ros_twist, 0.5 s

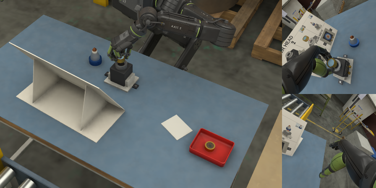R 581 -178 1192, 0 0 -100, 100 0 0, 96, tips 15 -12 123, 21 106 124, 4 106 125, -13 107 122, -28 104 102. L 393 243 1002, 0 0 -100, -83 56 0, 31, tips 15 -24 124, 23 -71 126, 6 -69 125, -10 -43 56, -22 -41 51. Base. Camera 1202 1122 2069, -50 -46 -73, -70 71 2

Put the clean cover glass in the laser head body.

right_twist: {linear: {x: 0.000, y: 0.000, z: 0.000}, angular: {x: 0.00, y: 0.00, z: 0.00}}
right_gripper: {position: 0.096}
right_thumb: {thumb_x: 0.000, thumb_y: 0.000, thumb_z: 0.000}
right_index: {index_x: 0.000, index_y: 0.000, index_z: 0.000}
right_middle: {middle_x: 0.000, middle_y: 0.000, middle_z: 0.000}
right_ring: {ring_x: 0.000, ring_y: 0.000, ring_z: 0.000}
right_little: {little_x: 0.000, little_y: 0.000, little_z: 0.000}
left_twist: {linear: {x: -0.001, y: 0.000, z: -0.007}, angular: {x: 0.00, y: 0.00, z: 0.00}}
left_gripper: {position: 0.016}
left_thumb: {thumb_x: 0.000, thumb_y: 0.000, thumb_z: 0.000}
left_index: {index_x: 0.000, index_y: 0.000, index_z: 0.000}
left_middle: {middle_x: 0.000, middle_y: 0.000, middle_z: 0.000}
left_ring: {ring_x: 0.000, ring_y: 0.000, ring_z: 0.000}
left_little: {little_x: 0.000, little_y: 0.000, little_z: 0.000}
cmd_vel: {linear: {x: 0.000, y: 0.000}, angular: {z: 0.000}}
